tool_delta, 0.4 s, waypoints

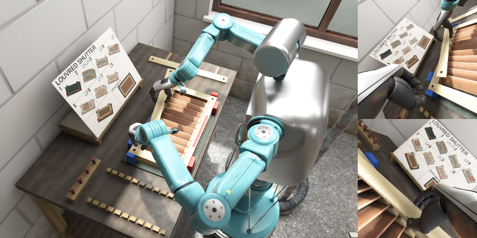R -20 947 916, 0 100 1, -98 0 20, 32, tips 15 24 124, 21 70 125, 4 71 125. L -85 866 605, 0 100 -1, 62 0 -78, 13, tips 15 -33 124, 21 -60 125, 4 -61 125. Base. Camera 1040, 5 76 65, 100 -7 0

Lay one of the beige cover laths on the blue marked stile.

R553509511500501520485t503529490i499481494m501491497 L500500500500500500499t500499500i500500500m500500500 B500500500
